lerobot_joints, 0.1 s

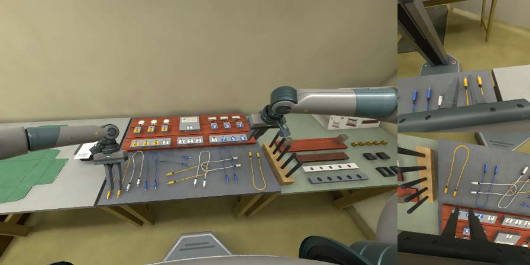R joints 99 60 -107 127 -106 75 -110, 545 -303 198, 26 0 -97, 0 100 0, 26. L joints 83 51 -117 94 -67 90 -141, 408 365 57, -68 -4 -73, -4 100 -1, 26. Torso joints 761. Base. Camera 136 -6 686, 68 -5 -73, -8 -100 0
{"right_j1.pos": 99.5, "right_j2.pos": 59.8, "right_j3.pos": -106.6, "right_j4.pos": 126.9, "right_j5.pos": -105.7, "right_j6.pos": 74.8, "right_j7.pos": -110.4, "right_grip.pos": 21, "left_j1.pos": 83.3, "left_j2.pos": 51.4, "left_j3.pos": -116.6, "left_j4.pos": 94.0, "left_j5.pos": -66.8, "left_j6.pos": 89.9, "left_j7.pos": -140.7, "left_grip.pos": 21, "t1.pos": 760.8, "forward.pos": 0.0, "left.pos": 0.0, "turn_left.pos": 0.0}

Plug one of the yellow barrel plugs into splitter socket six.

{"right_j1.pos": 99.5, "right_j2.pos": 59.8, "right_j3.pos": -106.6, "right_j4.pos": 126.9, "right_j5.pos": -105.7, "right_j6.pos": 74.8, "right_j7.pos": -110.4, "right_grip.pos": 21, "left_j1.pos": 82.1, "left_j2.pos": 50.6, "left_j3.pos": -116.9, "left_j4.pos": 92.2, "left_j5.pos": -66.2, "left_j6.pos": 90.7, "left_j7.pos": -141.5, "left_grip.pos": 21, "t1.pos": 760.9, "forward.pos": 0.0, "left.pos": -0.1, "turn_left.pos": 0.0}
